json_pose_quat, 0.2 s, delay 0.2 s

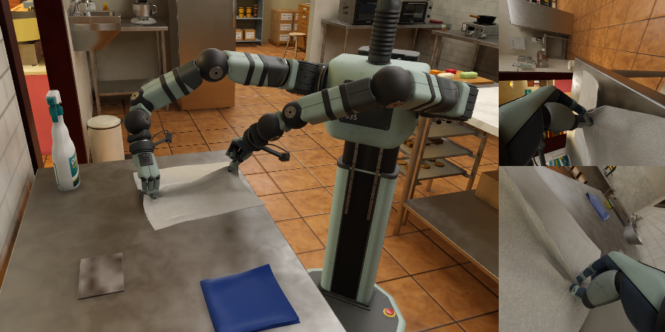R 523 -452 910, 1 1 -100, 64 77 1, 0, tips 13 33 102, 14 46 103, 6 38 53, -9 36 47. L 356 -305 958, 33 -40 -86, 77 64 0, 0, tips 11 -37 105, 13 -48 107, 5 -38 52, -8 -36 47. Camera 1257 193 1475, -80 -39 -44, -45 89 3
{"right": {"position": [0.523, -0.452, 0.910], "rotation": [0.005, 0.342, 0.940, 0.005], "gripper": 0.000, "thumb": [0.013, 0.033, 0.102], "index": [0.014, 0.046, 0.103], "middle": [0.006, 0.038, 0.053], "ring": [-0.009, 0.036, 0.047]}, "left": {"position": [0.356, -0.305, 0.958], "rotation": [0.243, 0.409, 0.872, -0.116], "gripper": 0.000, "thumb": [0.011, -0.037, 0.105], "index": [0.013, -0.048, 0.107], "middle": [0.005, -0.038, 0.052], "ring": [-0.008, -0.036, 0.047]}}

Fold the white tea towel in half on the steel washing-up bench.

{"right": {"position": [0.523, -0.452, 0.911], "rotation": [0.004, 0.342, 0.940, 0.005], "thumb": [0.014, 0.043, 0.099], "index": [0.016, 0.037, 0.100], "ring": [-0.009, 0.035, 0.047]}, "left": {"position": [0.357, -0.306, 0.957], "rotation": [0.242, 0.409, 0.872, -0.116], "thumb": [0.014, -0.052, 0.100], "index": [0.016, -0.031, 0.101]}}
